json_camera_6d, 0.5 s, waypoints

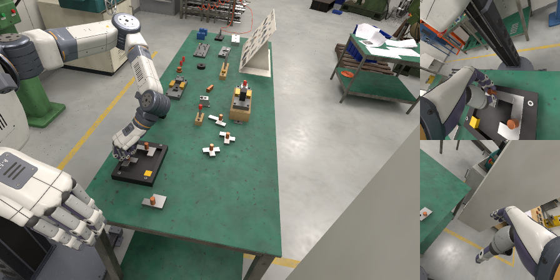R -228 117 378, -9 73 68, 98 18 -6, 96, tips 15 -12 123, 21 106 124, 4 106 125, -13 107 122, -28 104 102. L -284 51 844, -10 74 67, 85 -28 44, 7, tips 15 -36 124, 23 -57 126, 6 -58 125, -10 -40 62, -20 -36 58. Camera 677, 9 -73 -68
{"right": {"position": [-0.228, 0.117, 0.378], "rotation": [0.166, -0.659, 0.734, 0.982, 0.178, -0.063], "gripper": 0.096, "thumb": [0.015, -0.012, 0.123], "index": [0.021, 0.106, 0.124], "middle": [0.004, 0.106, 0.125], "ring": [-0.013, 0.107, 0.122], "little": [-0.028, 0.104, 0.102]}, "left": {"position": [-0.284, 0.051, 0.844], "rotation": [-0.515, -0.614, 0.598, 0.851, -0.283, 0.442], "gripper": 0.007, "thumb": [0.015, -0.036, 0.124], "index": [0.023, -0.057, 0.126], "middle": [0.006, -0.058, 0.125], "ring": [-0.010, -0.040, 0.062], "little": [-0.020, -0.036, 0.058]}}

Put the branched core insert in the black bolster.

{"right": {"position": [-0.227, 0.117, 0.378], "rotation": [0.166, -0.659, 0.734, 0.982, 0.178, -0.063], "gripper": 0.096, "thumb": [0.015, -0.012, 0.123], "index": [0.021, 0.106, 0.124], "middle": [0.004, 0.106, 0.125], "ring": [-0.013, 0.107, 0.122], "little": [-0.028, 0.104, 0.102]}, "left": {"position": [-0.285, 0.051, 0.843], "rotation": [-0.515, -0.614, 0.598, 0.851, -0.283, 0.442], "gripper": 0.023, "thumb": [0.015, -0.025, 0.124], "index": [0.023, -0.069, 0.125], "middle": [0.006, -0.068, 0.125], "ring": [-0.010, -0.040, 0.064], "little": [-0.020, -0.037, 0.058]}}
